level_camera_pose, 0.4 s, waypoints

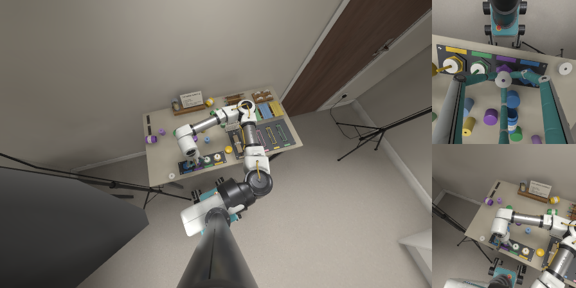R -137 944 241, 0 100 0, -100 0 9, 33, tips 0 -23 199, 19 11 199, -21 12 199. Camera 1017, 0 93 36, 100 0 0
R466736310500600500400500509033t500500500i500500500m500500500

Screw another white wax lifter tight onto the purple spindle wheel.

R466739310500600500400500509019t500511497i487491495m514491495
